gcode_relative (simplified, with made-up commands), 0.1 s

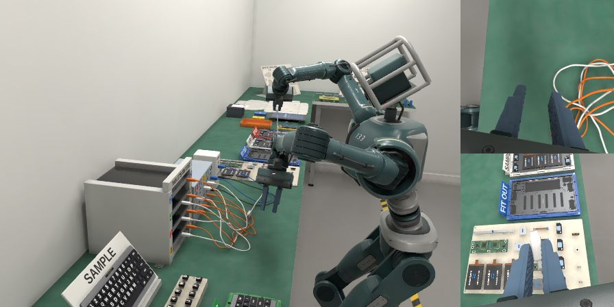R 439 -363 1151, 11 -65 -75, -99 -17 0, 11. L 389 239 954, 8 50 -86, 99 -17 0, 28. Base. Camera 276 1489 1544, 18 -93 -31, -98 -20 4

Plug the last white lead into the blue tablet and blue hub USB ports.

T1 G91 G1 X-5.4 Y-17.6 Z-15.4 A1.6 B0.2 C-1.3 S0.0
T2 G91 G1 X-0.9 Y-1.3 Z-2.6 A0.0 B0.0 C2.5 S27.7
